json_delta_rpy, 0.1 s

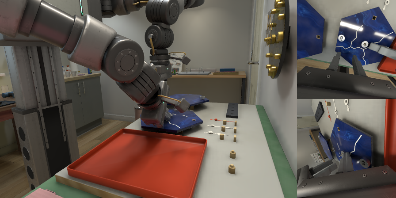R 466 85 55, -13 77 -62, 12 -61 -78, 0. L 408 155 86, 0 0 -100, 19 -98 0, 36. Base. Camera 737 -382 234, -57 79 -22, 82 57 -5

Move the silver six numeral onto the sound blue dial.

{"left": {"position": {"x": -6.7, "y": -16.7, "z": -1.4}}}
